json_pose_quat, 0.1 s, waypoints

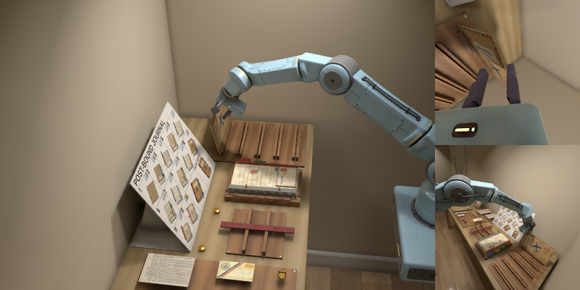R 790 -298 185, 56 -16 -81, 82 -1 57, 35. Base. Camera 455 1249 1240, 17 -78 -61, -98 -17 -5
{"arm": {"position": [0.790, -0.298, 0.185], "rotation": [0.263, 0.695, 0.651, 0.155], "gripper": 0.035}, "base": [0.000, 0.000, 0.000]}

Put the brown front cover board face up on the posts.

{"arm": {"position": [0.803, -0.300, 0.156], "rotation": [0.263, 0.694, 0.653, 0.155]}}
